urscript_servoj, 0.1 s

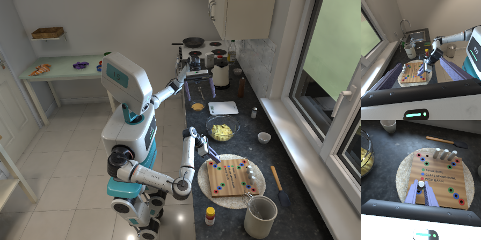R joints 75 11 -75 107 -139 98 75, 508 38 996, 60 11 -79, 18 -98 0, 21. L joints 73 66 -20 105 -51 84 -22, 397 204 1312, 26 -87 -42, -96 -27 -4, 128. Torso joints 374. Base. Camera 477 -928 2019, -14 78 -61, 99 15 -4
servoj([1.3100, 0.1909, -1.3109, 1.8757, -2.4195, 1.7099, 1.3102]) # right
rq_move(214) # right
servoj([1.2671, 1.1489, -0.3450, 1.8325, -0.8825, 1.4746, -0.3827]) # left
rq_move(0) # left
set_torso([0.374])
set_base([0.000, 0.000, 0.0000])

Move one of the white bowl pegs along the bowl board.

servoj([1.2985, 0.1910, -1.3301, 1.8877, -2.4241, 1.7089, 1.3313]) # right
rq_move(255) # right
servoj([1.2687, 1.1487, -0.3454, 1.8324, -0.8831, 1.4753, -0.3815]) # left
